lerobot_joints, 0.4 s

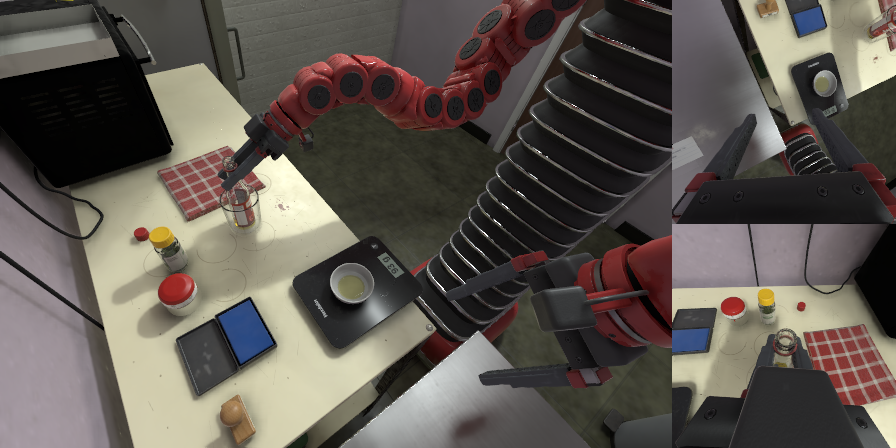R joints 33 12 -23 21 -29 -24 -15, 790 -292 1098, 77 -13 -63, -17 -99 -1, 21. L joints 68 32 -36 5 -155 33 -3, 678 181 1187, 18 -32 -93, -30 -92 26, 80. Torso joints 831. Camera 893 188 1529, -39 -49 -78, -82 57 5
{"right_j1.pos": 33.0, "right_j2.pos": 12.2, "right_j3.pos": -23.3, "right_j4.pos": 20.7, "right_j5.pos": -28.8, "right_j6.pos": -24.0, "right_j7.pos": -15.1, "right_grip.pos": 27, "left_j1.pos": 68.0, "left_j2.pos": 32.5, "left_j3.pos": -36.3, "left_j4.pos": 5.3, "left_j5.pos": -155.1, "left_j6.pos": 33.1, "left_j7.pos": -3.3, "left_grip.pos": 100, "t1.pos": 831.1}

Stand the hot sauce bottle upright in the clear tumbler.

{"right_j1.pos": 33.0, "right_j2.pos": 12.3, "right_j3.pos": -23.2, "right_j4.pos": 20.6, "right_j5.pos": -28.8, "right_j6.pos": -24.0, "right_j7.pos": -14.9, "right_grip.pos": 55, "left_j1.pos": 67.9, "left_j2.pos": 32.5, "left_j3.pos": -36.3, "left_j4.pos": 5.3, "left_j5.pos": -155.1, "left_j6.pos": 33.1, "left_j7.pos": -3.3, "left_grip.pos": 100, "t1.pos": 831.2}
